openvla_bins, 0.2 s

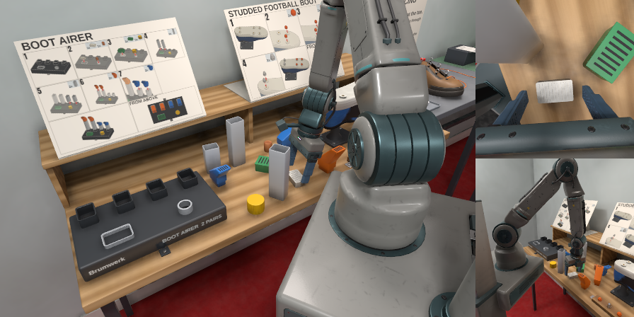R 178 35 939, -15 86 49, -32 -52 80, 84. Base. Camera 603, -5 -83 -56

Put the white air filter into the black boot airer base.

129 135 133 128 128 128 195 128 128 128
